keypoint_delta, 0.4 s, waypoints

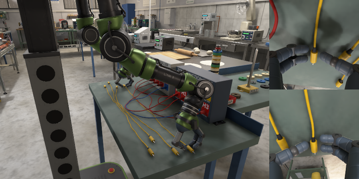R 203 478 565, 12 98 -14, 90 -5 43, 21, tips 0 -19 128, 12 19 131, -12 19 131. L -78 478 1239, -2 98 18, -93 5 -37, 21, tips 0 19 128, 12 -19 130, -12 -19 131. Base. Camera 1280, 0 37 93, 100 1 0

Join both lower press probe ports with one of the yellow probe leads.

R500503500514499506488500495t500506501i500491500m500492500 L501503500512499505488500495t500494501i500508500m500509499 B500500500
